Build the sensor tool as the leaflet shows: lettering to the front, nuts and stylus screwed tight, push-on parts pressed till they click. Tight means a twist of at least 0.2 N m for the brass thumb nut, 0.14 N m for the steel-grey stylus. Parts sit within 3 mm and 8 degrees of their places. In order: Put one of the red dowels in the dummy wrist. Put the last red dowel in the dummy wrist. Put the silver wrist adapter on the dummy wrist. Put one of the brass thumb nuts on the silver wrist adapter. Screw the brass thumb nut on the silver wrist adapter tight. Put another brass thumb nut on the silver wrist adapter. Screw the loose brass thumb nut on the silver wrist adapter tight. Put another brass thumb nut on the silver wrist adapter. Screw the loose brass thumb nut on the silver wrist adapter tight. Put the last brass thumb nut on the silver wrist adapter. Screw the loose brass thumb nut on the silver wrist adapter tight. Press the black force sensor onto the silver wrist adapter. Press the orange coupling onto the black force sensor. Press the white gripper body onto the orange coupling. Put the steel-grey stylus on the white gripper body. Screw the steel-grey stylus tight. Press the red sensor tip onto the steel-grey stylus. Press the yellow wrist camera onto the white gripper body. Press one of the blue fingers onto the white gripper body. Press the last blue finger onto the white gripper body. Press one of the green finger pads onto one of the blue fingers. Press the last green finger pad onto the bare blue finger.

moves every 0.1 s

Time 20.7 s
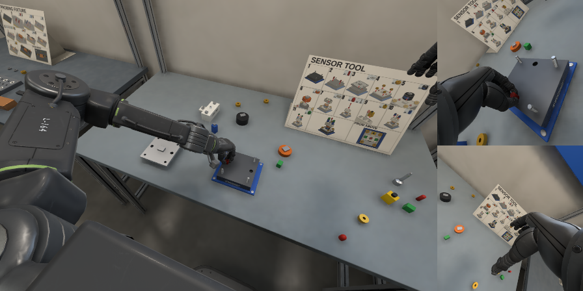C551 R591544320500600500537500593081t513490603i518589604m503589605r489586603l477587586e617519233 L507635342507600498422504438003t513471604i520453606m505456604r491464547l481465543e420555321 E522550

Rm502500500r502446464l506449489
Rr502462455l505453465
Rr501485464l503474460
Rl501494475
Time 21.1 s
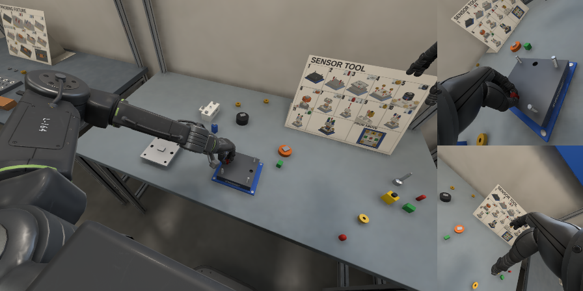C551 R591544320500600500537500593081t513490603i520589604m505589605r491533559l482532555e618519233 L507635342507600498422504438003t513471604i520453606m505456604r491464547l481465543e420555321 E522550

Rr500500496l500501491
R501500499t500502501i500495501m500497500r500500498l501501497 Lt502493498i498507497
R509505498500501500500t500508501i500489501m500492500 L500499499500501500500t501498499i499502499
R519512496500503500500t500511501i500486501m500488500e504505491 Lt500501500i500499500m500499500
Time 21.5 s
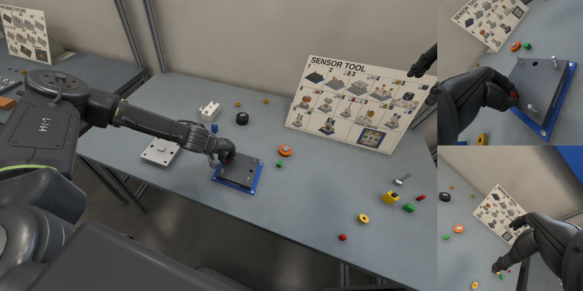C551 R592545320500600500537500593076t513494604i520581606m505585605r491533556l482533550e618520233 L507635342507600498421504438005t513471604i520452606m505456604r491464547l481465543e420555321 E522550

R532525494500504500500t500512501i500488500m500488500e509514486 L500499499500500500500t500501500i500499500m500498500
R541536493500506500500t500512500i500489500m500488500 Lt500502500i500499500m500497500
R548546492500506500500t500512500i500489500m500488500 Lt500502500i500498500m500497500
R550551492500507500500t500512500i500489500m500488500 L500499499t500506500i500493500m500492501r500501501l500500501
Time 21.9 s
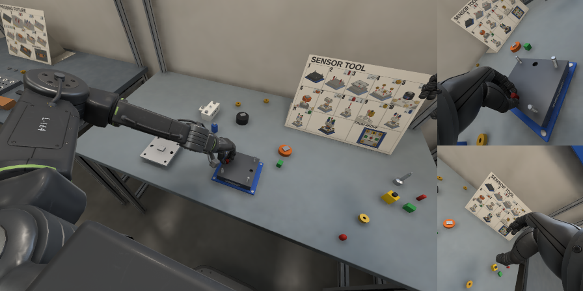C551 R605556319499600499542501591047t513508605i520567606m505570605r491533555l482533550e621525228 L507634342507600498422504438009t513473604i520450606m505453604r491464547l481465543e420554321 E522550

R551553492500507499500t500511500i500495500m500489500 L499497499t500507500i500491500m500490501r500500503
R550554492500507499500t500504500i500495500m500495500 L499494499t500505500m500491501r500501503l500501503
R550554492501507499500t500503500m500496500 L499490499r501502504l501502505
R549554491501506499500t500500499i500499500m500499500 L499486499r500502505
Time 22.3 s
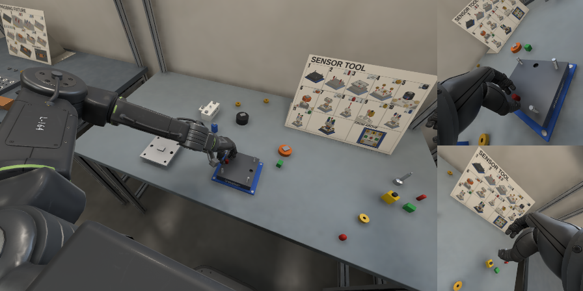C551 R620573317499600500549501587033t513515605i520561606m505561605r491533555l482533550e625534222 L507632342507600498421504438024t513479604i520442606m505443605r492466551l482466547e420553321 E522550

R549554491501506499500t500507499i500496499m500496499r500501499l500500499 L495478501m500499500r500501504
R549555492500507499500t500502500i501500500m500499500r500501500l500500499e504519492 L489471503i500501500r500500503
R549555492500507500500t500504500i500497500m500498500e503516497 L475464510500500502500l500500501e476477486
R548555492500507500500t500499500i500502500m500501500r500500501l500500501 L460461517501500503500r500500501e464482478
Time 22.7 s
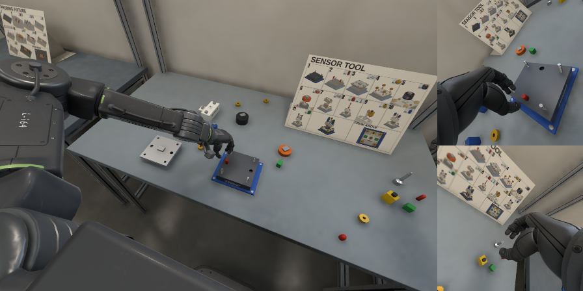C551 R636591314499600499555501583028t513519604i520559605m505559605r491534555l482533549e626541219 L502624343506600499422504438024t513479604i520442606m505442605r492466555l482467549e416548319 E522550

R547555492501507499500t500499500i500501500m500501500l500500501 L447462523501500504500r500500501e457486471
R547555492501507499500 L442467525501500504500e456495468
R547556493501506499500 L446479522501501504500e463501471
R547556493500506499500 L456491518e475504479
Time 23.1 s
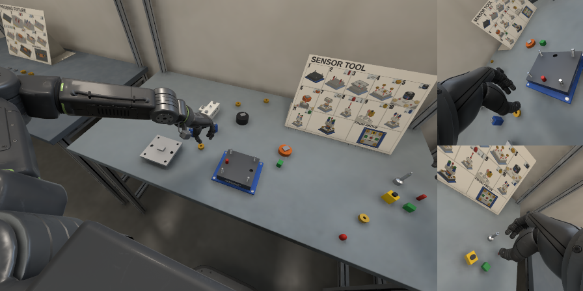C551 R651608312499600500561501579030t513518604i520560605m505560605r492534556l482533550e627545220 L486614351502600500421502438024t513479604i520443606m505442605r492466555l482467550e403545310 E522550

R546557493500506499500 L471499512
R544556494501506499500
R537550495501505499500
R528541496501504499500
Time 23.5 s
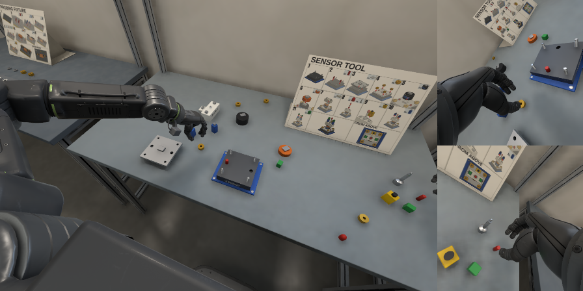C551 R664626310499600499565501576030t513518604i520560605m505560605r492534556l482533550e626552226 L480615353501600500421501439024t513479604i520443606m505442605r492466555l482467550e398547306 E522550

R516526497 L498499499
R508513498
hold
R500500500
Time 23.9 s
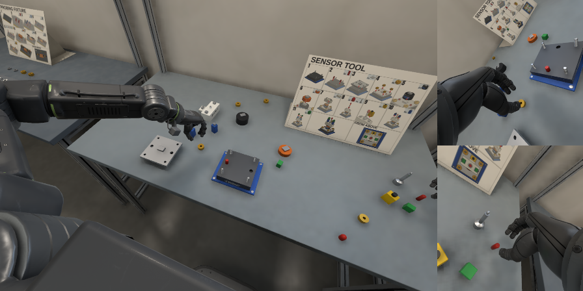C551 R668631310500600500566500575030t513518604i520560605m505560605r492534556l482533550e625555230 L480615353501600500421501439024t513479604i520443606m505442605r492466555l482467550e398547306 E522550

hold
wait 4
R498498499
hold
hold
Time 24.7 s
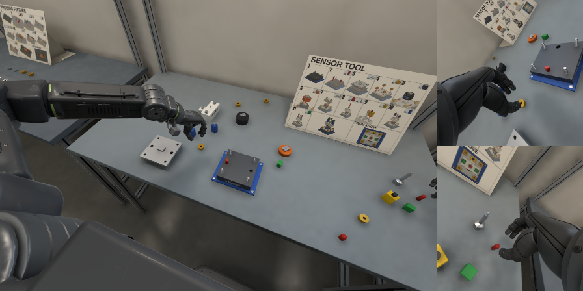C551 R668631310500600500566500575030t513518604i520560605m505560605r492534556l482533550e625555230 L480615353501600500421501439024t513479604i520443606m505442605r492466555l482467550e398547306 E522550

hold
R499506499
R498514499500501500500
R498522499
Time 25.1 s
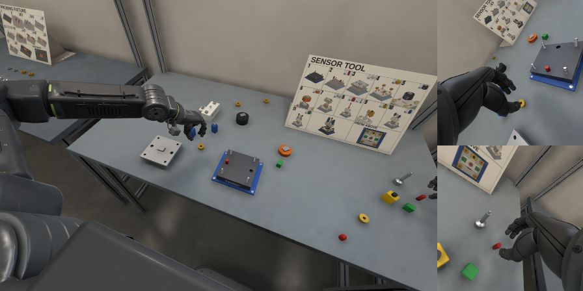C551 R667633310500600500567500574030t513518604i520560605m505560605r492534556l482533550e625556230 L480615353501600500421501439024t513479604i520443606m505442605r492466555l482467550e398547306 E522550

R498524499
R499523499
R499518499
R499511499
